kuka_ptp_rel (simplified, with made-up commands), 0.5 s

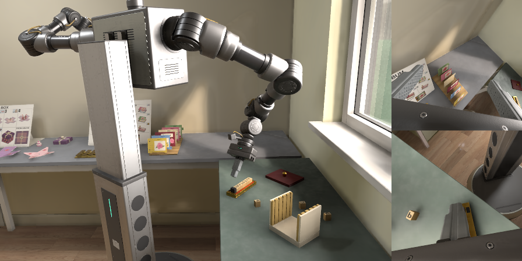R joints 58 41 -115 99 -68 1 148, 211 -325 852, -60 0 -80, 1 100 0, 0. L joints 92 124 -56 129 -62 30 -74, 298 534 1374, 74 -29 -60, -24 -96 16, 110. Torso joints 923. Base. Camera -685 -957 1370, 70 65 -28, 67 -74 -5

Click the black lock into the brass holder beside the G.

R: PTP_REL {A1 -3.98, A2 -2.06, A3 -0.37, A4 -6.23, A5 3.15, A6 -0.98, A7 -3.74}
